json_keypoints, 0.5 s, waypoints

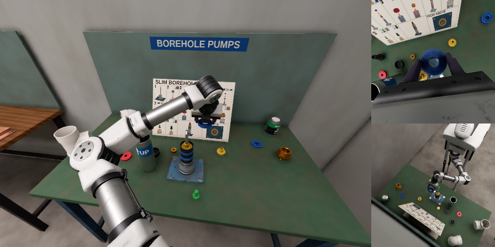R 775 -33 291, 51 -3 -86, -6 -100 0, 61. Base. Head 5 36. Camera 257 8 650, 81 7 -59, 9 -100 0
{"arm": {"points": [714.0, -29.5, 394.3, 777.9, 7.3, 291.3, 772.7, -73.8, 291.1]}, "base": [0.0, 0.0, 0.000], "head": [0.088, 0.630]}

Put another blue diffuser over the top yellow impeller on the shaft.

{"arm": {"points": [667.1, 46.7, 402.6, 729.7, 80.2, 299.2, 726.1, 7.3, 299.2]}, "base": [-0.2, 0.2, 0.000]}
